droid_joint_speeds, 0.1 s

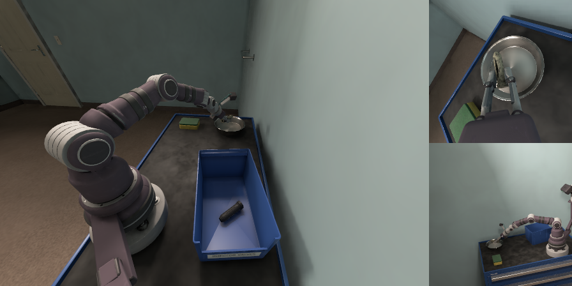R joints -24 71 -12 54 -8 6 -150, 467 163 75, 70 25 -67, 10 -96 -26, 16. Camera 54 -273 399, 49 61 -62, 78 -62 0

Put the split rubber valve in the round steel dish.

[-0.07, 0.07, -0.06, -0.16, 0.10, 0.15, 0.00, 1.00]
